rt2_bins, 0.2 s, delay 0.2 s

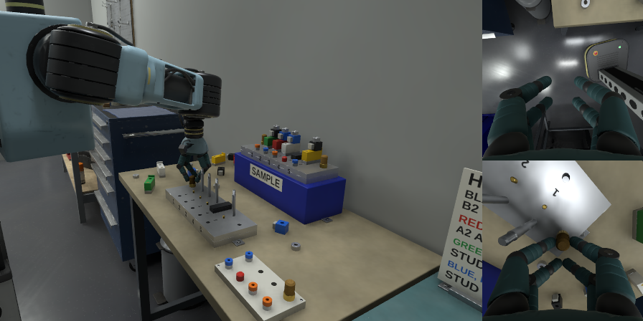R 480 100 910, 0 0 -100, -52 85 0, 18, tips 18 -17 131, 19 17 131, -19 7 129, -19 -8 129. L 246 450 1030, 0 0 -100, -25 -97 0, 32, tips 19 24 131, 19 -24 131, -19 -24 131, -19 24 131. Base. Camera -93 -752 1288, 64 71 -30, 74 -67 2

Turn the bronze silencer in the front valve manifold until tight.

0 122 129 128 129 127 219 207 128 129 128 128 128 128 128 132 129 128 124 129 128 128 128 128 128 128 182 128 128 128 128 128 128 128 128 128 128 128 128 128 128 128
